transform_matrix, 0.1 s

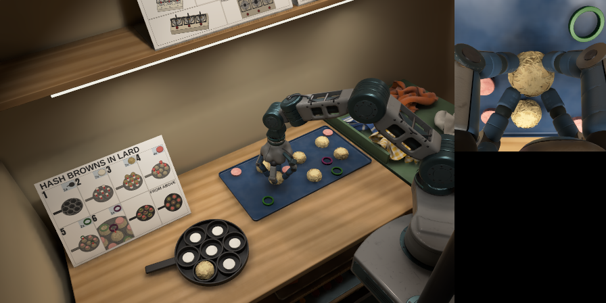R 568 163 65, 0 0 -100, 71 71 0, 43, tips 0 -30 157, 31 0 157, 0 32 158, -30 0 157. Base. Camera -227 685 1024, 69 -30 -66, -47 -88 -9
matrix: -0.709 0.706 0.001 0.568 0.706 0.709 0.001 0.163 0.000 0.001 -1.000 0.065; gripper: 0.043; thumb: 0.000 -0.030 0.157; index: 0.031 0.000 0.157; middle: 0.000 0.032 0.158; ring: -0.030 0.000 0.157
base: 0.000 0.000 0.000

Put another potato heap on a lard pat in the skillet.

matrix: -0.708 0.706 -0.001 0.558 0.706 0.708 -0.001 0.197 0.000 -0.001 -1.000 0.091; gripper: 0.028; thumb: 0.000 -0.020 0.154; index: 0.018 0.000 0.152; middle: 0.000 0.017 0.152; ring: -0.018 0.000 0.152
